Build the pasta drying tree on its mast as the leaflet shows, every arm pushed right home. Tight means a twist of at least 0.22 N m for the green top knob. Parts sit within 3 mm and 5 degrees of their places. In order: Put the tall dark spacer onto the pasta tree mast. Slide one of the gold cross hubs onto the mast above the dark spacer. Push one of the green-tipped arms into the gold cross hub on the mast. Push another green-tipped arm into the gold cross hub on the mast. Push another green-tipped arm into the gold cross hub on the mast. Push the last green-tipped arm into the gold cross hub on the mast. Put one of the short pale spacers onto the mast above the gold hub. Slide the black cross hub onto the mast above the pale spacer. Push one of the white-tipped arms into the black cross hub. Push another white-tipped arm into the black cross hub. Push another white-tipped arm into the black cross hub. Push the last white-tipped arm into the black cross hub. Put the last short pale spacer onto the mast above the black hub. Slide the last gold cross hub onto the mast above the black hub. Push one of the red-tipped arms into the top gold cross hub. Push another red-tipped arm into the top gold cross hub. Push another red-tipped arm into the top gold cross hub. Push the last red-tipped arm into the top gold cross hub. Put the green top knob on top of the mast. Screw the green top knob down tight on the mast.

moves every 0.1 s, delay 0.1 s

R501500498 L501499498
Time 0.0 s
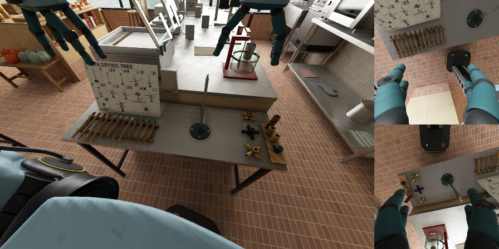C551 R533531332500600500408500538112t519434631i519566631m481566631r481434631e553505264 L428532335500600500592500462112t519566631i519434631m481434631r481566631e399500268

L499499498501500500500
L494500499503498500500
L486502500507496499500
L476504501511493498500e485512482
L468507502516492497500
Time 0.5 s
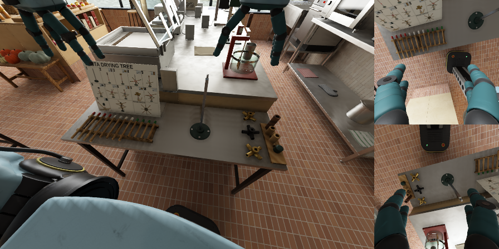C551 R533531332500600500408500538112t519434631i519566631m481566631r481434631e553505264 L425532336501600505594501465112t519566631i519434631m481434631r481566631e396503265

L463510504519491497500
L464513506522491496500
L468516508523492495500e474540472
L476516510523494494500e475544477
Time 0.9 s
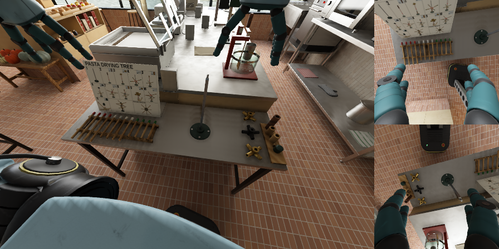C551 R533531332500600500408500538112t519434631i519566631m481566631r481434631e553505264 L413536338505596528597503475112t519566631i519434631m481434631r481566631e387514254

L485515512522497494500e478546483
L493513513520499494500e482543489
L500510512517500495500e487536494
L504505510513501497500e490529498
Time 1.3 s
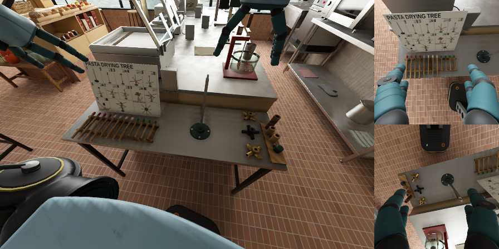C551 R533531332500600500408500538112t519434631i519566631m481566631r481434631e554505264 L407541344511585552598500479112t519566631i519434631m481434631r481566631e380529249

L505502506509501498500
hold
hold
hold
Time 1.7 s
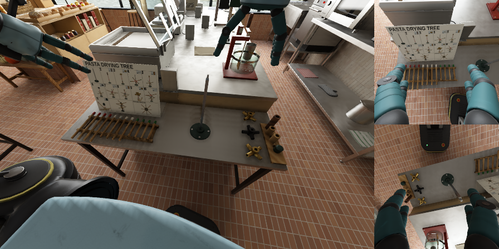C551 R533531332500600500408500538112t519434631i519566631m481566631r481434631e554505264 L409543346513579560598500479112t519566631i519434631m481434631r481566631e379534249

hold
hold
L501499498
L501498497
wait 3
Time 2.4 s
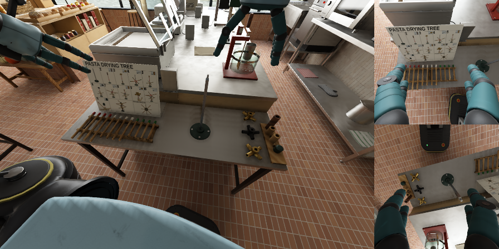C551 R533531332500600500408500538112t519434631i519566631m481566631r481434631e554505264 L409542346513579560598500479112t519566631i519434631m481434631r481566631e379534249

hold
B503502501
B513507505
B527514510
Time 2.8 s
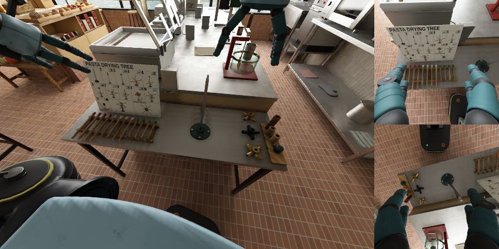C551 R533530332500600500408500538112t519434631i519566631m481566631r481434631e553505266 L409542346513579560598500479112t519566631i519434631m481434631r481566631e379534250

B539520514
B545524516
B544524516
B537520513
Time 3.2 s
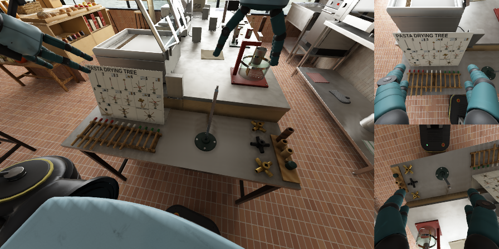C551 R533531332500600499408500538112t519434631i519566631m481566631r481434631e553505263 L408543346513579559598500479112t519566631i519434631m481434631r481566631e379533247

B525513509
hold
hold
L502497494
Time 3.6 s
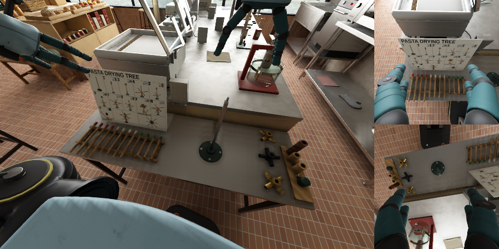C551 R534530331500600500408500538112t519434631i519566631m481566631r481434631e555504262 L409542345513579560598500479112t519566631i519434631m481434631r481566631e379534247

hold
hold
hold
hold
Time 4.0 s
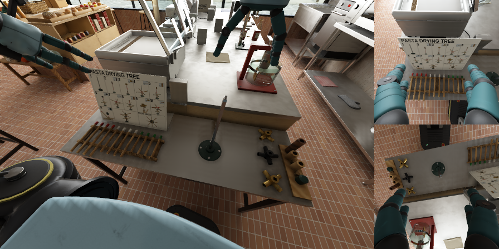C551 R533531332500600500408500538112t519434631i519566631m481566631r481434631e553505264 L409543346513579560598499479112t519566631i519434631m481434631r481566631e379534248

hold
hold
hold
hold
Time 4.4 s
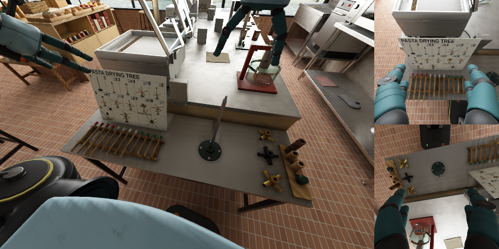C551 R533531332500600500408500538112t519434631i519566631m481566631r481434631e553505264 L409542346513579560598500479112t519566631i519434631m481434631r481566631e379534249

hold
R507501498501500500500t500507500i500493500m500493500r500507500 L502505498499500500500t500493500i500507500m500507500r500493500
R515502496502501499500t500512500i500488500m500488500r500512500e519495494 L505512496497500501500t500488500i500512500m500512500r500488500
R530505494505502498500t500511500r500511500e537491488 L509526495494500502500t500488500i500512500m500512500r500488500
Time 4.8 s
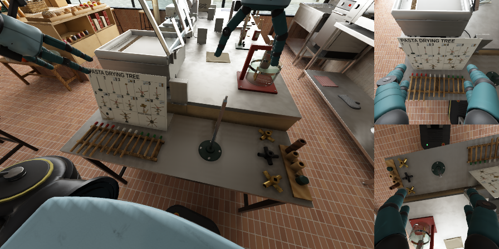C551 R535531332501600501408500538103t519441632i519560632m481560632r481440632e556504263 L409544346513580559598499479104t519560631i519440631m481440631r481560631e379534248

R543508494507504497500t500511499i500489499m500489499r500511499e546490482 L513540495491500502500t500489500i500511500m500511500r500489500
R554510494509504497500t500511500i500489500m500489500r500511500e550489475 L516552495489501502500t500489500i500511500m500511500r500489500
R560511494509505496500t500511500i500489500m500489500r500511500e547490471 L517558494488501503500t500489500i500511500m500511500r500489500
R563512493509505496500t500512500i500488500m500488500r500512500e548496472 L517561493487501503500t500489500i500511500m500511500r500489500
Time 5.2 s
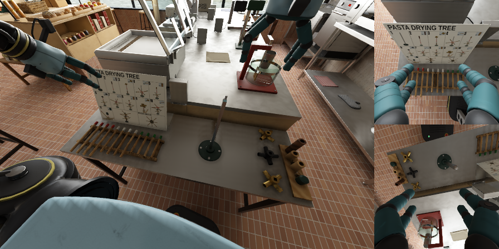C551 R552535331505599510410500543076t519455631i519547631m481547631r481453631e573500255 L414561344511587549598500478076t519545631i519453631m481453631r481547631e379533249

R564513493510505495500t500512500i500489500m500489500r500511500e547502473 L517562492486501503500t500489500i500511500m500511500r500489500
R564513493510505495500t500511500i500489500m500489500r500511500 L518563493486501503500t500489500i500511500m500511500r500489500
R564513493510505494500t500505500i500490500m500490500r500510500 L518563493486501503500t500488500i500511500m500511500r500489500
R563516493509505494500t500504500i500495500m500495500r500505500 L518562493487501503500t500488500i500512500m500512500r500488500
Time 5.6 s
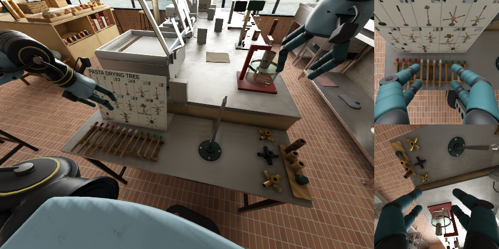C551 R575539329511597522412500548051t519467631i519535631m481535631r481465631e589501245 L419584342508594533597500477050t519532631i519465632m481465632r481535632e379531256

R562521493510505494500i500499500m500499500r500501500 L518562493487501503500t500487500i500512500m500512500r500488500
R559527494510506494500t500507499i500492499m500492499r500508499e536519476 L518562493487501504500t500494500i500513500m500513500r500487500
R556533494510506494500t500501500i500499500m500499500r500501500e537526478 L518562493487500504500t500495499i500506499m500506499r500494499
R551539494510506493500i500499500m500499500r500501500e535530480 L518562494487500503500i500506499m500506499r500494499
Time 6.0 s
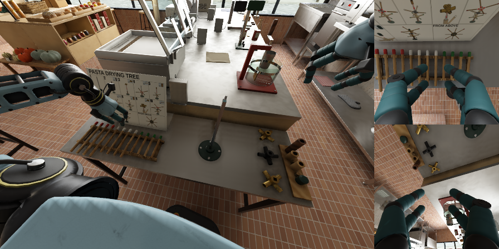C551 R596548328520593532416500554041t519472631i519529631m481529631r481471631e602508236 L425606340504598517597500476026t519521631i519478631m481478631r481522631e379535270

R547545495510506493500e533534481 L518562494487500503500t500493499i500507498m500507498r500493498
R541550495510506493500e528533483 L516559494489501503500t500499500i500503500m500503500r500497500
R535554495509505493500e525536485 L513554495491501503500t500495498i500509497m500509497r500491497
R531557495509505493500e522538488 L508541496t500502501i500499501m500499501r500501501
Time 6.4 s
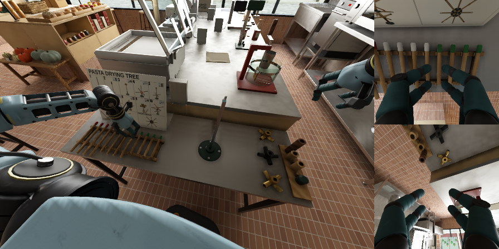C551 R611565326530586541420500560044t519470631i519530631m481530631r481470631e612520229 L431628338501600502597500476017t519517630i519484630m481484630r481516630e381546284

R529559496509505493500e519538490 L504527498498500501500t500502501
R527560496509505493500e516537492 L501513498
R527560496509505493500e513536494 L500505498500500500500
R525559496508505493500e510533496
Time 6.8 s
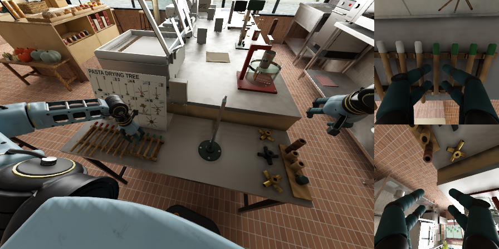C551 R622586326540578547424500564045t519470631i519530631m481530631r481470631e618533226 L432635337500600500597500476020t519518631i519482631m481482631r481518631e382550287

R522557497507504494500e507532500
R516554497505503496500
R510549498504502497500
R505538498
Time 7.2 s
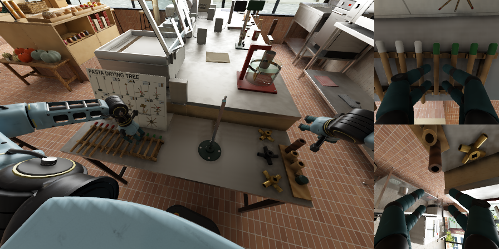C551 R628605325546573551426500568045t519470631i519530631m481530631r481470631e620543226 L432635337500600500597500476020t519518631i519482631m481482631r481518631e382550287

R502526499
R500513499
hold
R500501499
